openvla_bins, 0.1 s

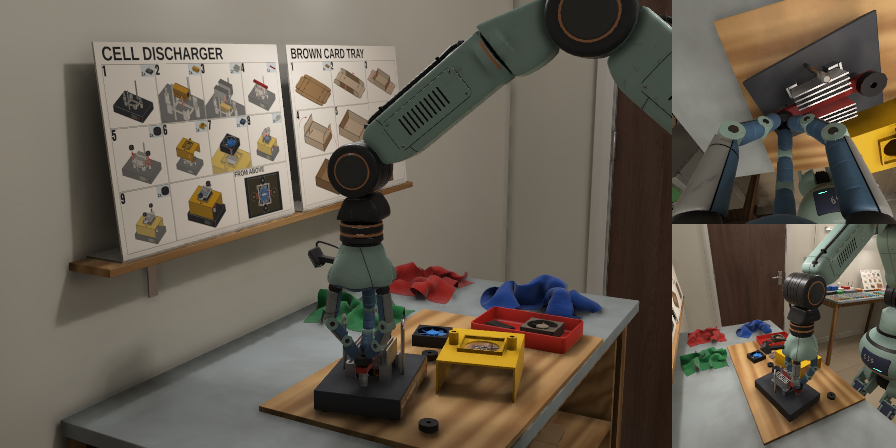R 37 171 1152, 2 98 19, 96 -7 26, 10, tips 0 -13 147, 10 8 146, -10 8 146. Base. Camera 495, -1 -98 -20

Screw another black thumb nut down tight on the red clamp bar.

128 126 127 128 151 133 29 128 128 128 129 127 128 128 128 128 128 128 128
